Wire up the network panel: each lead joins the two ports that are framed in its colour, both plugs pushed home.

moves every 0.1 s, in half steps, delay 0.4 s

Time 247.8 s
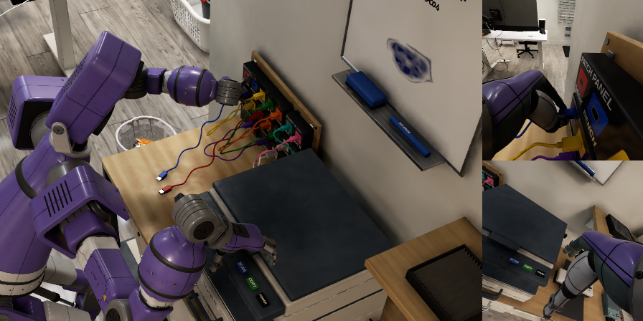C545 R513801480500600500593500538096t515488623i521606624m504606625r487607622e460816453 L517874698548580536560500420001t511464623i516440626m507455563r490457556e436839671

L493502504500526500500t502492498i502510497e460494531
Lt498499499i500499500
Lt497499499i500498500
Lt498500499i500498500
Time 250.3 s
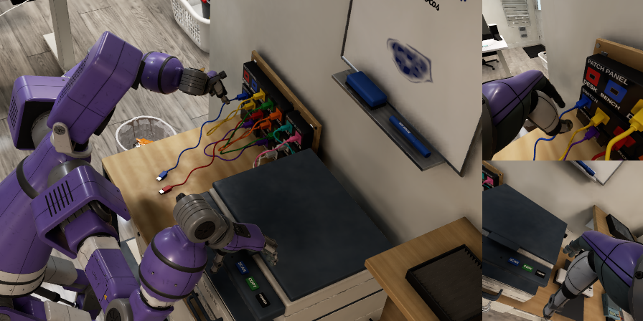C545 R513801481500600500593500538096t515488623i521606624m504606625r487607622e459816452 L504866687552585507513501401014t514474624i515432625m506457574r490460566e415834685

L463492456505564509500
L466496457504564507500
L468502461501564506500
L470506461502564504500
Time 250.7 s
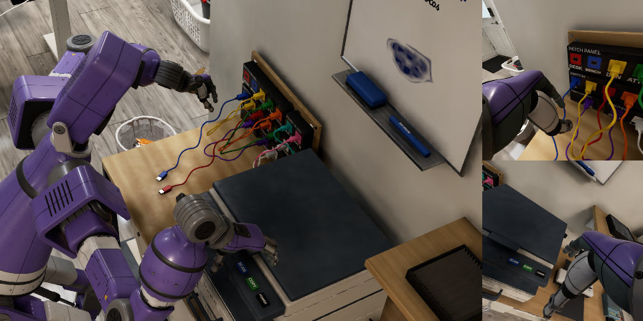C545 R513801481500600500593500538096t515488623i521606624m504606625r487607622e460816453 L493863674540590485463501407014t514474624i515432625m506457574r490460566e396828690

L474512464500564500500
L475518466497564499500
L479526468496562500500
L481532469495564498500
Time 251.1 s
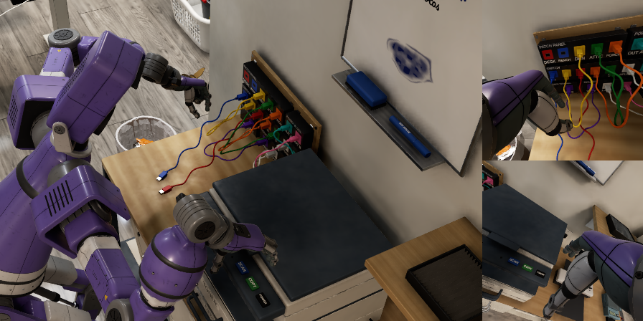C545 R513801481500600500593500538096t515488623i521606624m504606625r487607622e460816453 L486864665526592472425500434014t514474624i515432625m506457574r490460566e384825690

L485538472492564498500
L485542472490564498500
L487550471488564499500
L489556472488564502500e546526501
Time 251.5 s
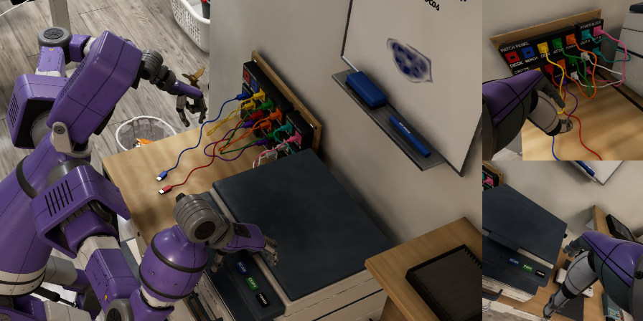C545 R513801481500600500593500538096t515488623i521606624m504606625r487607622e460816453 L481868657511591461404500473014t514474624i515432625m506457574r490460566e379825690

L490560469486564503500e560534498
L492560468486564503500
L490566464485564506500
L490568464485562510500
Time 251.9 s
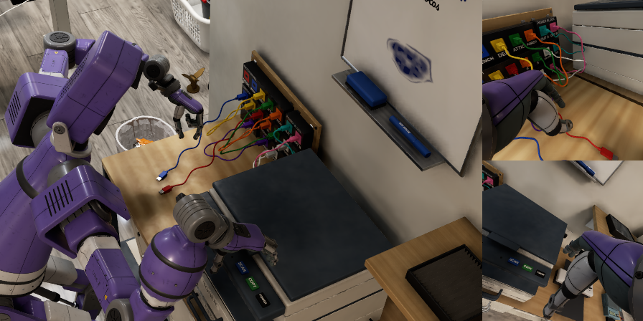C545 R513801481500600500593500538096t515488623i521606624m504606625r487607622e460816453 L477878651491588453402500518014t514474624i515432625m506457574r490460566e385829690

L487572464488556511500
L488568468491548509500
L484566474493534508500
L487552484497518504500
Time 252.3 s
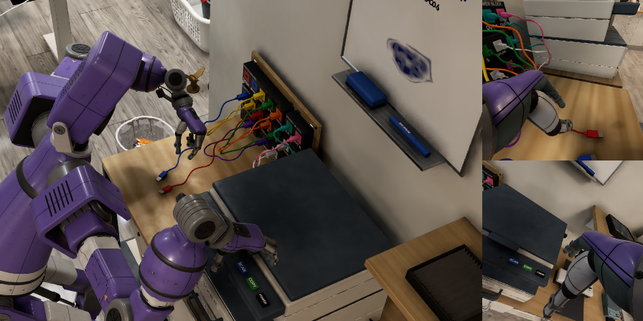C545 R513801481500600500593500538096t515488623i521606624m504606625r487607622e459816452 L474892644466581453420500559014t514474624i515432625m506457574r490460566e401840687

L491532491499508503500
hold
hold
hold
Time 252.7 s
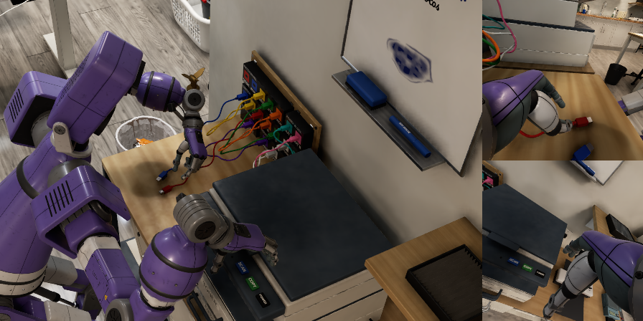C545 R513801481500600500593500538096t515488623i521606624m504606625r487607622e459816452 L471903639451577459436500577014t514474624i515432625m506457574r490460566e411847682

L485508490
L471516479e475498509
L467522477
L477520483
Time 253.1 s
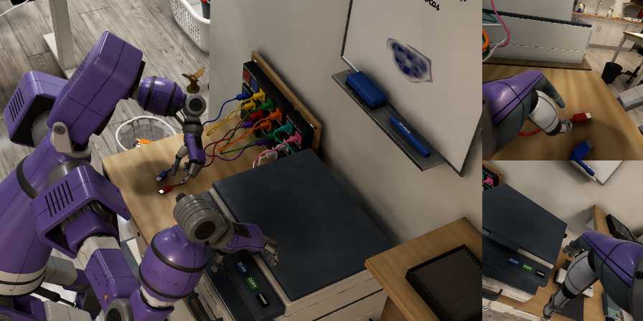C545 R513801481500600500593500538096t515488623i521606624m504606625r487607622e459816452 L471906639449576460438500579014t514474624i515432625m506457574r490460566e412849681

L488524490
L493524495
L498514496
hold
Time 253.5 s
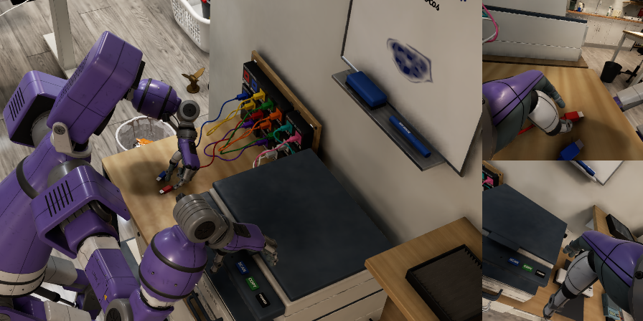C545 R513801481500600500593500538096t515488623i521606624m504606625r487607622e459816452 L465910635449576460438500578014t514474624i515432625m506457574r490460566e408850682

Lt500498500i500502500
Lt499496500i500504500
hold
Lt499496500i500505500
Lt499496500i500505500
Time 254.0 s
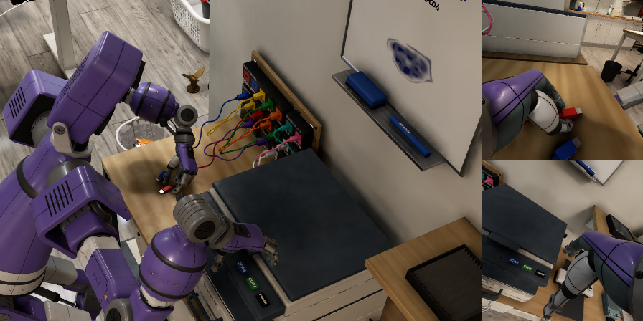C545 R513801481500600500593500538096t515488623i521606624m504606625r487607622e459816452 L464912634449576460438500578014t516474624i515432625m506457574r490460566e408851681

Lt499496500i500505500
Lt499496500i501505500
Lt499495500i501506500
Lt499495498i501506498
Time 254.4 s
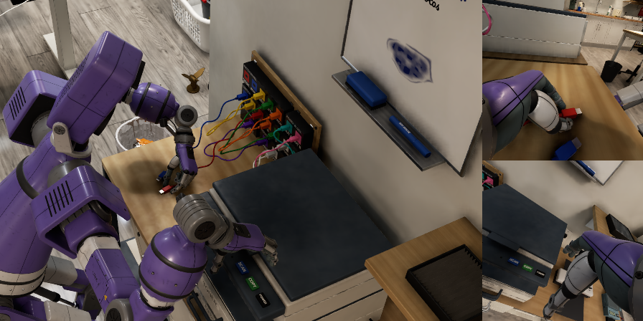C545 R513801481500600500593500538096t515488623i521606624m504606625r487607622e459816452 L464912634449576460438500578009t516470624i515436626m506457574r490460566e408851681

L498504501t500484494i502516493m500500497r500500498
Lt502473488i505526487r500500497
Lt502469486i505528486m500500497r500500497
Lt502470487m500500497r500500497
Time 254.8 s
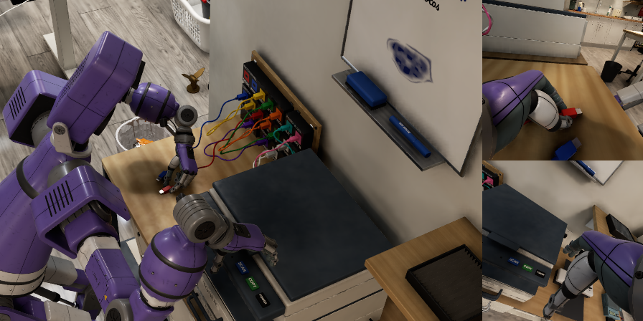C545 R513801481500600500593500538096t515488623i521606624m504606625r487607622e459816452 L464912634449576460438500578004t516468625i516440626m506457574r490460566e408851681

Lm500500497r500500497
Lm500500497
Lm500500497r500499497
hold
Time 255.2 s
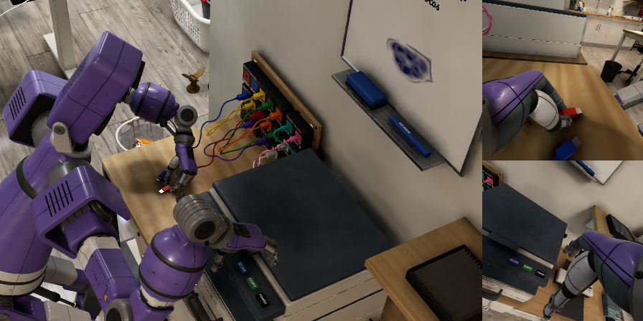C545 R513801481500600500593500538096t515488623i521606624m504606625r487607622e459816452 L464913634449576460438500578002t517466624i516442625m506457571r490460562e408851681

L500496500501498497500m500500497r500499497
L505476504504492495500
L508450511507482492500t502474489i503525488m500500497r500499498
L512432523513468486500t502482493i501517493
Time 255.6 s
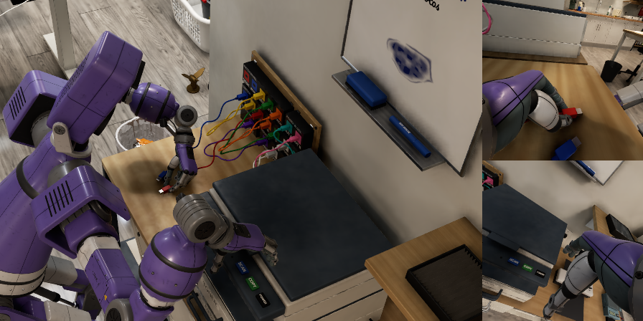C545 R513801481500600500593500538096t515488623i521606624m504606625r487607622e459816452 L464913634449576460438500578002t517466624i517442625m506456567r490459558e408851681

L512430532517456482500t502487496i500512496m500499498r500499499
L513434534522448482500r500499500
L513438534526446484500m500499499
L514442531525446487500t502485495i503515494
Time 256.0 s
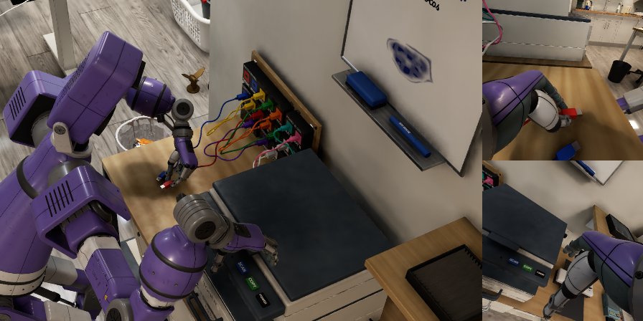C545 R513801481500600500593500538096t515488623i521606624m504606625r487607622e459816452 L466904636459581459428499570002t516466624i516442625m506456564r490458556e401845685

L513446529524446490500t502482494i503518493
L514450526523446492500t502479492i504520491
L515452528523444497500t502476491i504523490
L518454529521442498500t502473489i504525488
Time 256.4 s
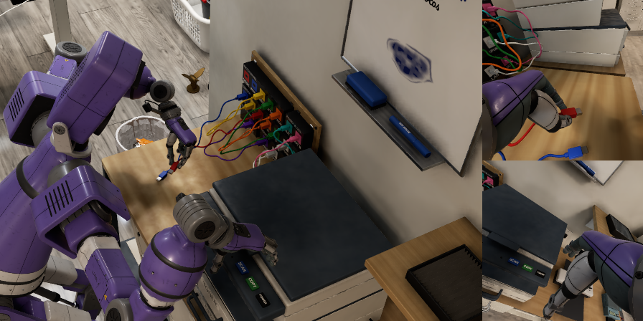C545 R513801481500600500593500538096t515488623i521606624m504606625r487607622e459816452 L470892644485592464408499538003t516467624i516441625m506455562r490457556e385833689

L521456532518442500500t503471487i503528486e508486502
L522460533514440501500t504471487
L525462534513438502500
L525464534509438504500
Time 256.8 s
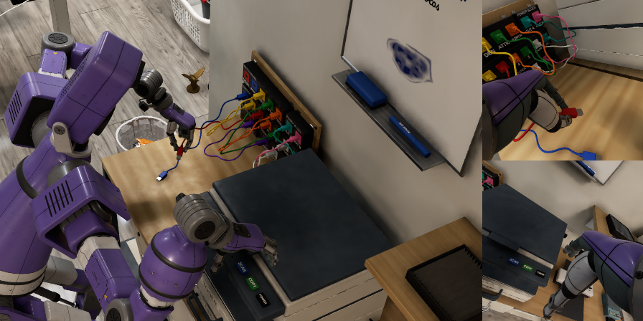C545 R513801481500600500593500538096t515488623i521606624m504606625r487607622e459816452 L474881650500597477400500499003t516466624i518442625m506455562r490457556e380828689

L526468536505438504500
L527470538500438500500
L530472539499440498500e555500498
L531472540495440496500
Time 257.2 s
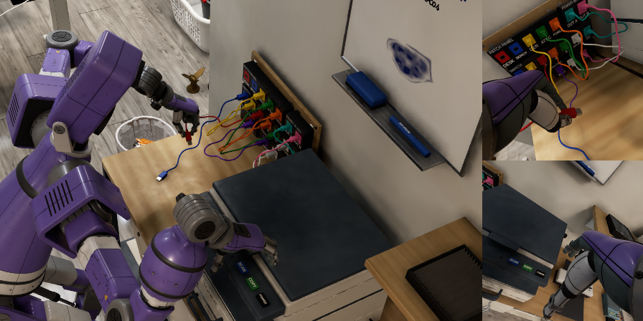C545 R513801481500600500593500538096t515488623i521606624m504606625r487607622e460816453 L479873657506599487410500457002t516466624i516442625m506455562r490457556e387828690

L531474540494440492500
L529476541493440488500
L530476543492440484500
L530476543492442481500
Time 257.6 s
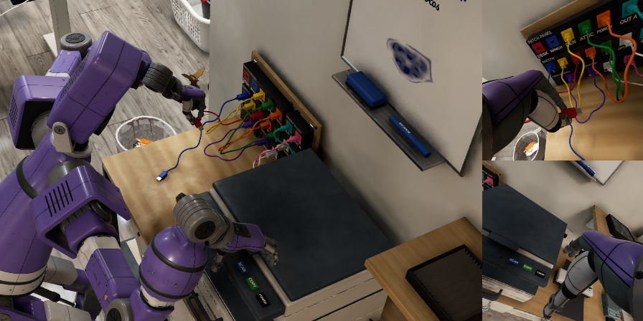C545 R513801481500600500593500538096t515488623i521606624m504606625r487607622e459816452 L485867666512599490437500423002t516466624i516441625m506455562r490457556e398828689

L532476542495444478500
L532476542498444474500e537500489
L532476542500446475500
L533474546504446473500
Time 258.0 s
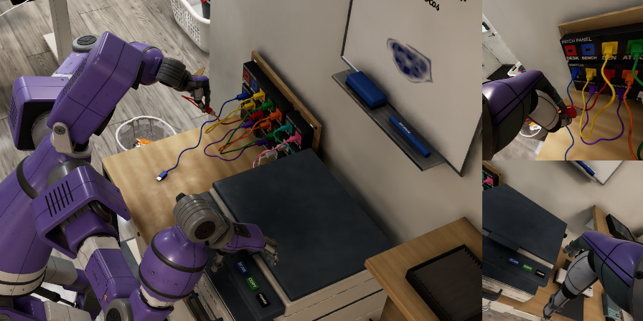C545 R513801481500600500593500538096t515488623i521606624m504606625r487607622e459816452 L491862675527596492475499403002t516466624i516441625m506455562r490457556e406829688

L537474548505446470500
L539478543506452474500
L540486540508458477500
L540498533508470485500
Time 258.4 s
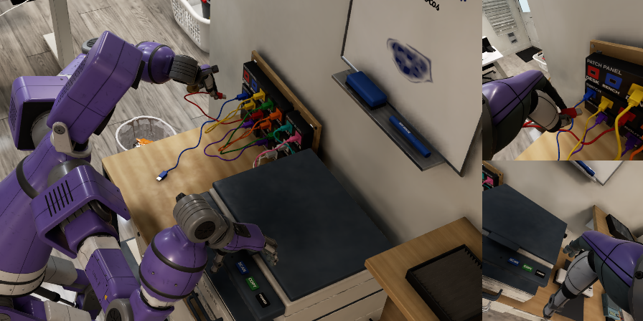C545 R513801481500600500593500538096t515488623i521606624m504606625r487607622e460816453 L499856685545589507515500401002t516466624i516441625m506455562r490457556e414830685

L536508526504482491500e532502483
L524508515t504478492i504521491e518498491
Lt503487496i502513496r500499499e504498498
L500500500502500499500
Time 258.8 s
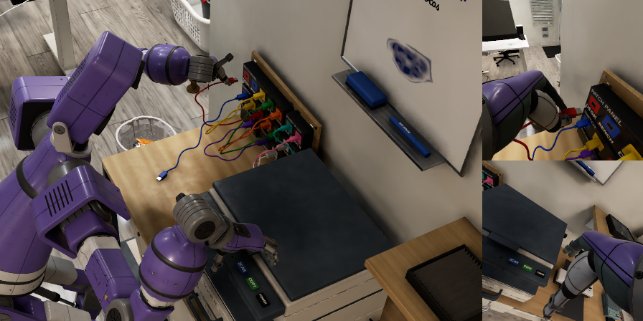C545 R513801481500600500593500538096t515488623i521606624m504606625r487607622e460816452 L507853694553581525543500410002t516466624i516441625m506455562r490457556e424831681

L500500500t502487496
Lr500501500
hold
hold
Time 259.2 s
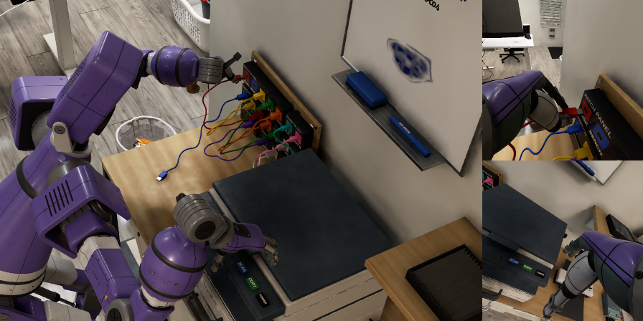C545 R513801481500600500593500538096t515488623i521606624m504606625r487607622e460816453 L510854696554579528546500411003t518466624i517441626m506455562r490456555e426831680

hold
L502500499505504502500
L504502500514506504500t499487496
L504504500516508505500
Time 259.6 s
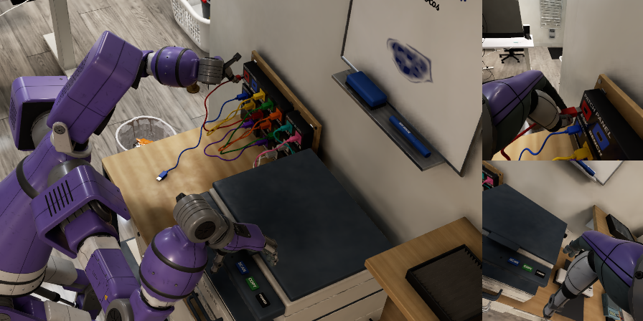C545 R513801481500600500593500538096t515488623i521606624m504606625r487607622e460816453 L511854696554579528546500411003t518466624i516441626m506455562r490457555e426831680

L504502500514506504500
hold
L502500499
hold
hold
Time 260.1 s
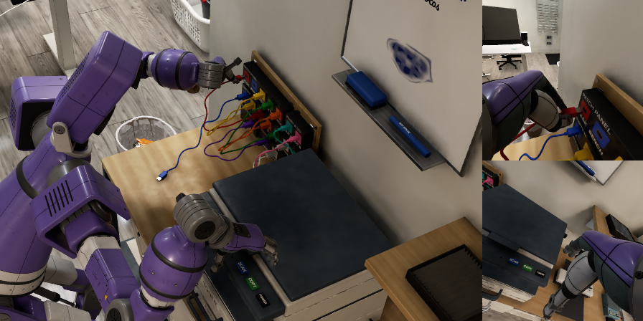C545 R513801481500600500593500538096t515488623i521606624m504606625r487607622e460816453 L511854696553578532543507410003t518466624i516441626m506455562r490457555e426832680

L504500503
L507498505
L508498507
L507500505
L507500505
